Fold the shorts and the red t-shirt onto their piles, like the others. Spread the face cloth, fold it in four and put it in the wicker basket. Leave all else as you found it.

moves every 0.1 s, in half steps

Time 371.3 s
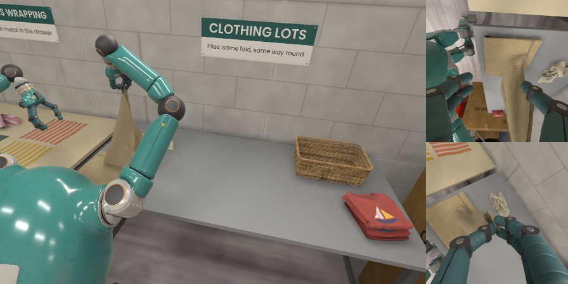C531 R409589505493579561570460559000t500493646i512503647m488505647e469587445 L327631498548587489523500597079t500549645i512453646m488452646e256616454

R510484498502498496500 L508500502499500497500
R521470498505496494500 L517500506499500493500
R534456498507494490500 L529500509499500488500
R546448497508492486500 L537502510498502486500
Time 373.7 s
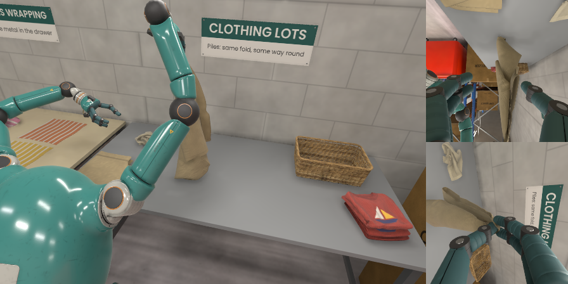C531 R470551501518562577517421559000t500493646i512502647m488505647e481580426 L388631513585547477529496596079t500549645i512453646m488452646e279620483

L500500500
hold
hold
hold
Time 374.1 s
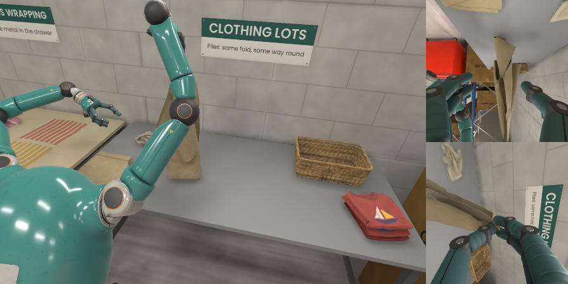C531 R470551501518561577517421559000t500493646i512502647m488505647e481580426 L388631513585547477529496596079t500549645i512453646m488452646e279620483

hold
hold
hold
hold
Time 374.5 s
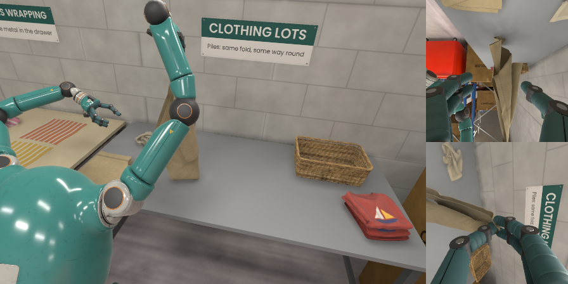C531 R470551501518561577517421559000t500493646i512502647m488505647e481580426 L388631513585547477529496596079t500549645i512453646m488452646e279620483

hold
hold
hold
hold
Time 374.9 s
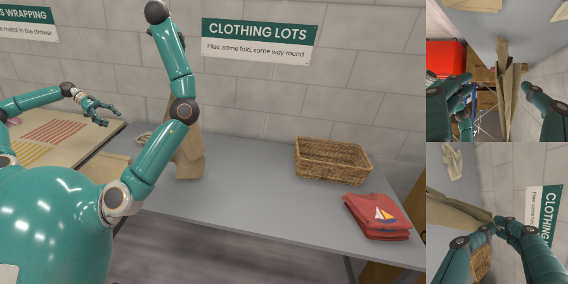C531 R470551501518561577517421559000t500493646i512502647m488505647e481580426 L388631513585547477529496596079t500549645i512453646m488452646e279620483

hold
hold
hold
hold
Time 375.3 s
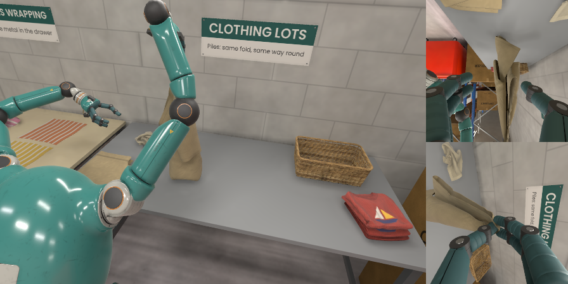C531 R470551501518561577517421559000t500493646i512502647m488505647e481580426 L388631513585547477529496596079t500549645i512453646m488452646e279620483

hold
hold
hold
hold
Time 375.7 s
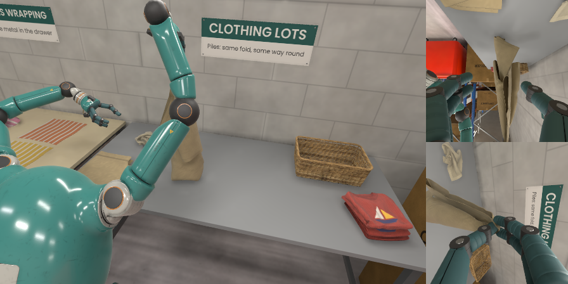C531 R470551501518561577517421559000t500493646i512502647m488505647e481580426 L388631513585547477529496596079t500549645i512453646m488452646e279620483

hold
hold
hold
hold
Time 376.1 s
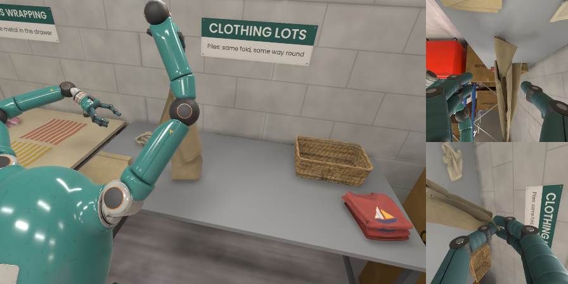C531 R470551501518561577517421559000t500493646i512502647m488505647e481580426 L388631513585547477529496596079t500549645i512453646m488452646e279620483

hold
hold
hold
hold
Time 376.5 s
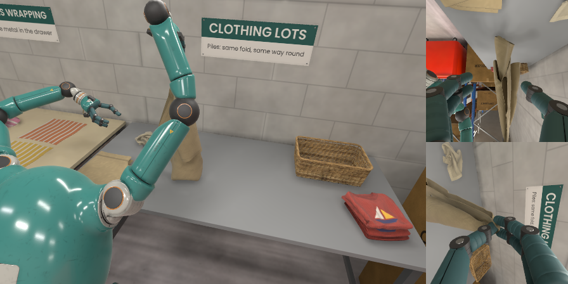C531 R470551501518561577517421559000t500493646i512502647m488505647e481580426 L388631513585547477529496596079t500549645i512453646m488452646e279620483

hold
hold
hold
hold
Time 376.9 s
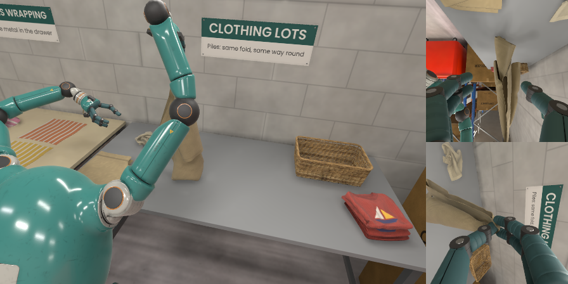C531 R470551501518561577517421559000t500493646i512502647m488505647e481580426 L388631513585547477529496596079t500549645i512453646m488452646e279620483

hold
hold
hold
hold
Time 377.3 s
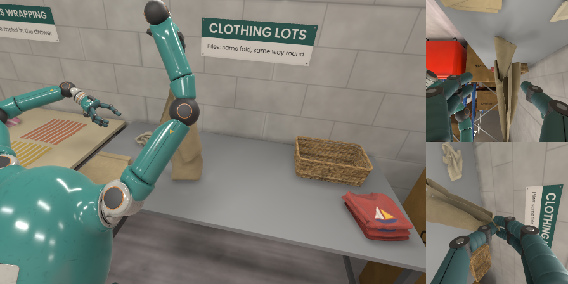C531 R470551501518561577517421559000t500493646i512502647m488505647e481580426 L388631513585547477529496596079t500549645i512453646m488452646e279620483

hold
hold
hold
hold
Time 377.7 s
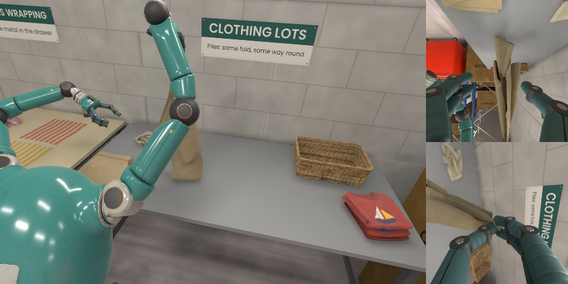C531 R470551501518561577517421559000t500493646i512502647m488505647e481580426 L388631513585547477529496596079t500549645i512453646m488452646e279620483

hold
hold
hold
hold
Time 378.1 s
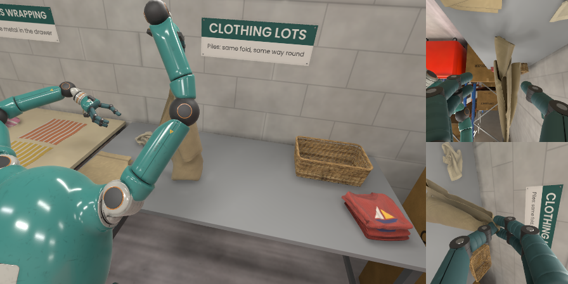C531 R470551501518561577517421559000t500493646i512502647m488505647e481580426 L388631513585547477529496596079t500549645i512453646m488452646e279620483

hold
hold
hold
hold
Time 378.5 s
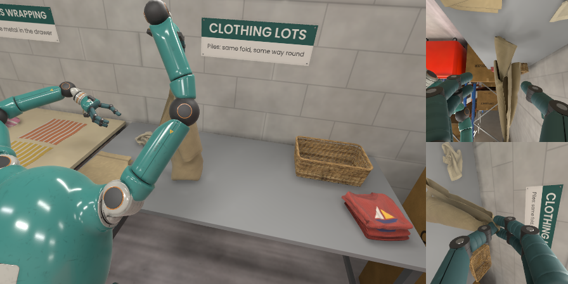C531 R470551501518561577517421559000t500493646i512502647m488505647e481580426 L388631513585547477529496596079t500549645i512453646m488452646e279620483

hold
hold
hold
hold
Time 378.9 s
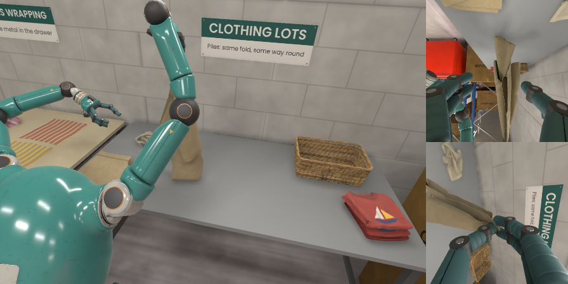C531 R470551501518561577517421559000t500493646i512502647m488505647e481580426 L388631513585547477529496596079t500549645i512453646m488452646e279620483

hold
hold
hold
hold
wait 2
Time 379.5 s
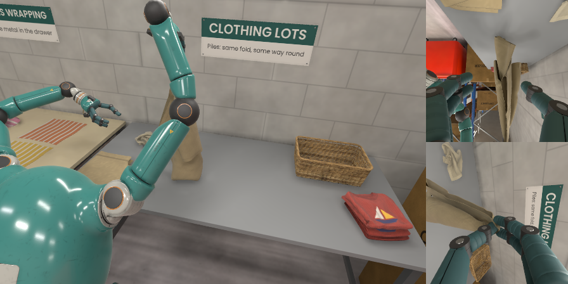C531 R470551501518561577517421559000t500493646i512502647m488505647e481580426 L388631513585547477529496596079t500549645i512453646m488452646e279620483

hold
hold
hold
L513494500499498497500t500494500i500506500m500505500
L531488499499496497500
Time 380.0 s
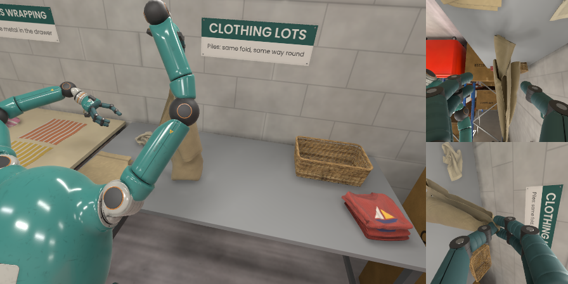C531 R470551501518561577517421559000t500493646i512502647m488505647e481580426 L390630513586546477528496596075t500546645i512455646m488454646e279620483

L550484496497496497500m500505500
L563482498498494495500t500496500i500505500m500505500
L567486498498492495500t500496500i500505500m500505500
L568488496495492496500t500499500i500501500m500501500
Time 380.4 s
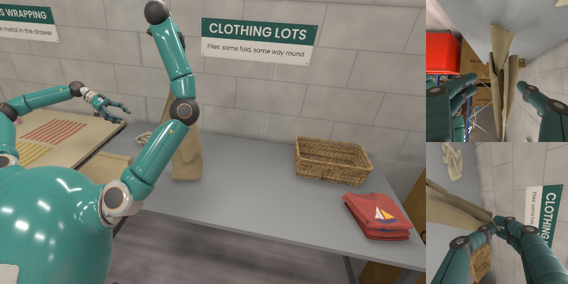C531 R470551501518562577518421559000t500493646i512502647m488505647e481580426 L401627512588544480524497597065t500542645i512460646m488459646e287618488

L566492495495492496500t500494500i500505500m500505500
L566494495498492495500t500498500i500502500m500502500
L564496494498492495500t500494500i500505500m500505500
L564498494496492494500t500501500i500500501m500501500
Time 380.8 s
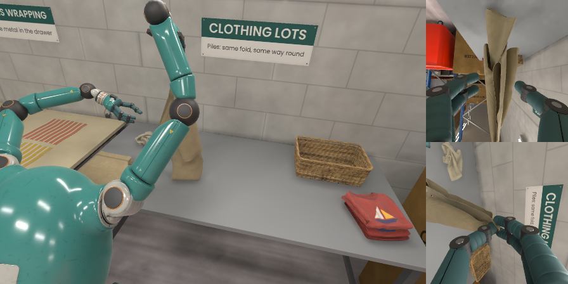C531 R470551501518561577517421559000t500493646i512502647m488505647e481580426 L418626511590540484517499598057t500537645i512464646m488463647e296617491

L564500494498494495500t500501500i500499500e543488511
L563502492499494497500m500499500
L563506492
L562512493
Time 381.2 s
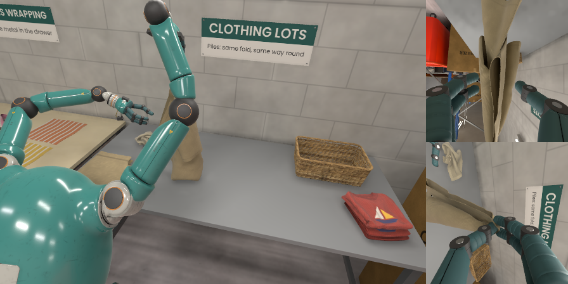C531 R470551501518561577517421559000t500493646i512502647m488505647e481580426 L432627510592538487514500599059t500539645i512462646m488463647e306614494

L562522493
L559528492
L552526491
L544526491
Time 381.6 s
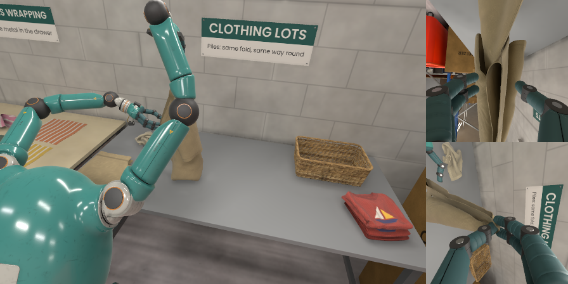C531 R470551501518561577517421559000t500493646i512502647m488505647e481580426 L445632508592538487514500599059t500539645i512462646m488463647e318615496

L532520493
L523514497
L512508499
hold
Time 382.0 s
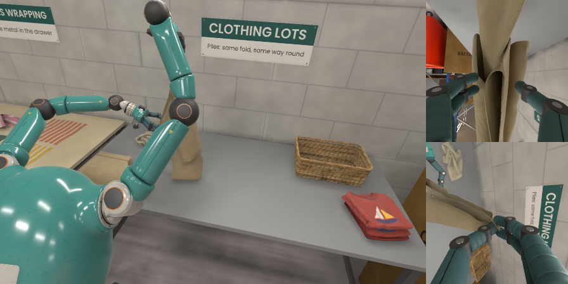C531 R470551501518561577517421559000t500493646i512502647m488505647e481580426 L449635507592538487514500599059t500539645i512462646m488463647e323616497

hold
Lt500496500i500504500m500504500
Lt500495500i500505500m500505500
Lt500495500
Lt500495500i500505500m500505500
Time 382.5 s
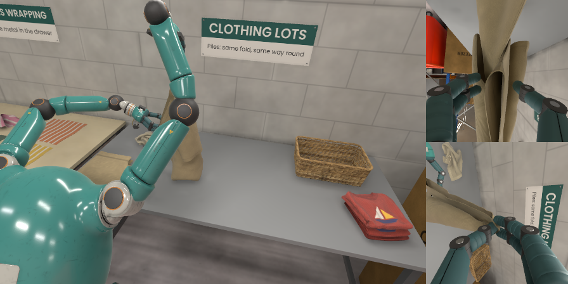C531 R470551501518561577517421559000t500493646i512502647m488505647e481580426 L449635507592538487514500599051t500534645i512466646m488467647e323616497

Lt500495500i500505500m500505500
Lt500495500i500505500m500505500
Lt500495500i500505500m500505500
Lt500495500i500505500m500505500
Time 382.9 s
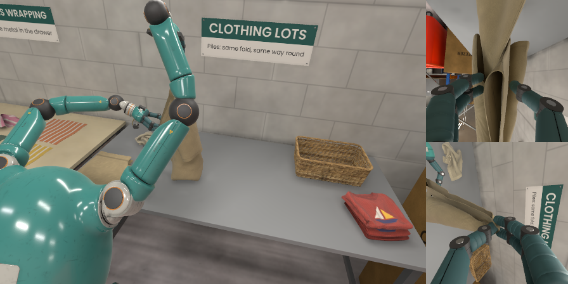C531 R470551501518561577517421559000t500493646i512502647m488505647e481580426 L449635507592538487514500599040t500529646i512472647m488472647e322616497

Lt500495500i500505500m500505500
Lt500495500i500505500m500505500
Lt500495500i500505500m500505500
Lt500495500i500505500m500505500
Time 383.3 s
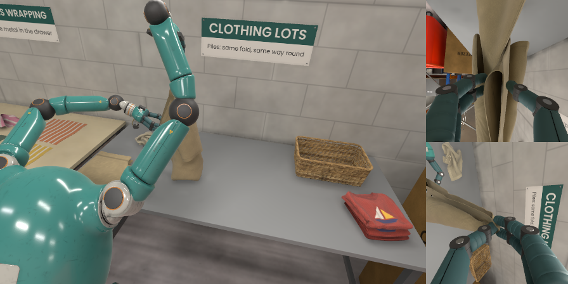C531 R470551501518561577517421559000t500493646i512502647m488505647e481580426 L449635507592538487514500599028t500523645i512477647m488478647e322616497

Lt500495500i500505500m500505500
Lt500495500i500505500m500505500
Lt500495500i500505500m500505500
Lt500495500i500505500m500505500
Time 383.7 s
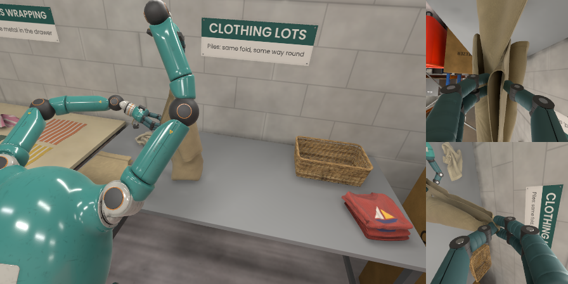C531 R470551501518561577517421559000t500493646i512502647m488505647e481580426 L449635507592538487514500599017t500517645i512483647m488483647e322616497

Lt500495500i500505500m500505500
Lt500495500i500505500m500505500
Lt500495500i500505500m500505500
Lt500495500i500505500m500505500
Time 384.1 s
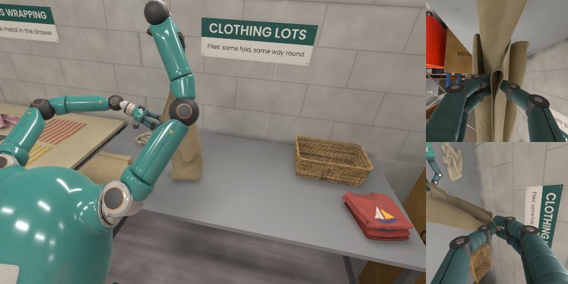C531 R470551501518561577517421559000t500493646i512502647m488505647e481580426 L449635507592538487514500599006t500511645i512488647m488489647e322616497

Lt500495500i500505500m500505500
Lt500495500i500505500m500505500
Lt500495500i500505500m500505500
Lt500494500i500506500m500506500
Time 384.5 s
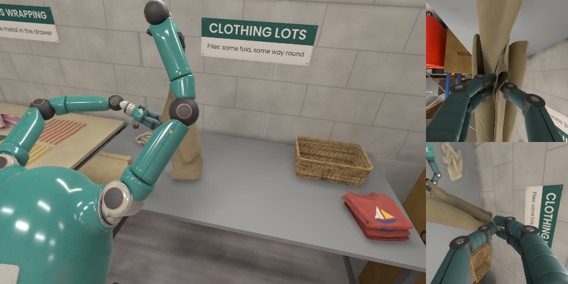C531 R470551501518561577517421559000t500493646i512502647m488505647e481580426 L449635507592538487514500599000t500508647i512492648m488492648e322616497

Lt500493499i500507499m500507499
Lt500498499i500508499m500508499
Lt500490496i500508497m500508497
Lt500480489i500516492m500516492
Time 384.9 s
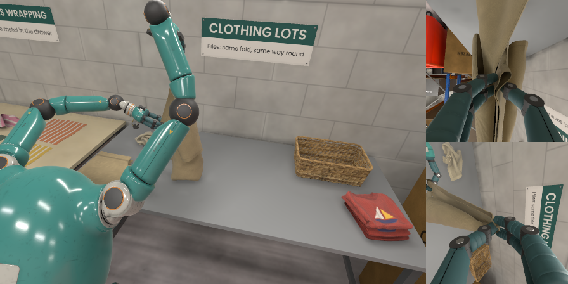C531 R470551501518562577517421559000t500493646i512502647m488505647e481580426 L449635507592538487514500599000t500509648i512493649m488494648e322616497

Lt500470483i500522488m500522488
Lt500469481i500524487m500524487
Lm500523487
hold
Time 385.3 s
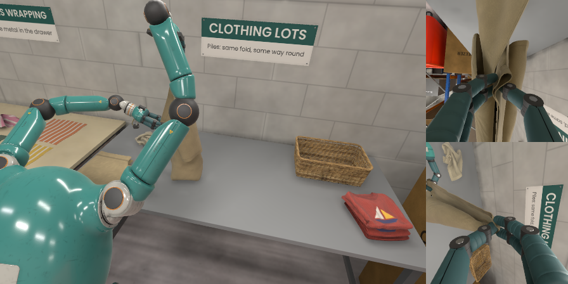C531 R470551501518562577517421559000t500493646i512502647m488505647e481580426 L449635507592538487514500599000t500507647i512493648m488495648e322616497

hold
hold
hold
hold
